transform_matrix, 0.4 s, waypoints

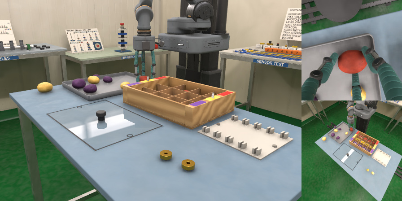R 332 43 37, 0 0 -100, -49 87 0, 62. Base. Camera 1081 1015 336, -60 -74 -32, -78 63 0
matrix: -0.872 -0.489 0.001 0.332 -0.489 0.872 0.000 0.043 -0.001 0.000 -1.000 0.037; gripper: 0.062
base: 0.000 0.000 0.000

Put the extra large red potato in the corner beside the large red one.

matrix: -0.870 -0.494 0.002 0.331 -0.494 0.870 0.000 0.043 -0.002 -0.001 -1.000 0.037; gripper: 0.051
